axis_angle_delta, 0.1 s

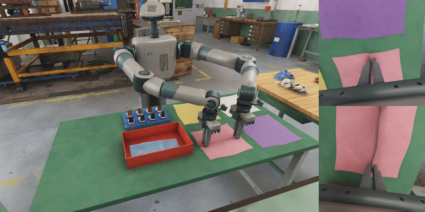R 712 84 13, 0 -1 -100, 100 3 0, 7. L 707 275 13, 1 0 -100, 100 3 1, 7. Base. Camera 1310 -316 653, -83 22 -51, 27 96 -3

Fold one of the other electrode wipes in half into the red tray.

right position: 0.1 -0.1 0.0; rotation: -0.24 0.90 -0.35 0.1; gripper: 0.8
left position: 0.1 0.0 0.0; rotation: -0.82 -0.57 0.00 0.2; gripper: 0.8
base: 0.0 0.0 0.0
